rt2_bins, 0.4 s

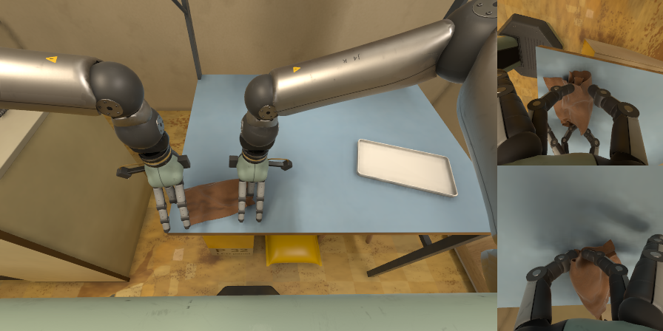R 443 -2 17, -1 10 -100, -100 -3 1, 5, tips 0 -13 143, 23 100 132, 0 10 145, -23 101 131. L 408 175 64, 2 -4 -100, 99 13 1, 20, tips 0 21 144, 23 -102 130, 0 -16 145, -23 -100 131. Base. Camera 126 0 575, 57 -1 -82, -1 -100 0

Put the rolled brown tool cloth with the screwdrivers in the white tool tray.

0 128 128 128 128 128 128 232 128 128 128 128 128 128 128 128 128 128 128 128 127 123 122 128 128 128 223 128 127 128 128 128 128 128 130 128 128 128 129 128 128 128
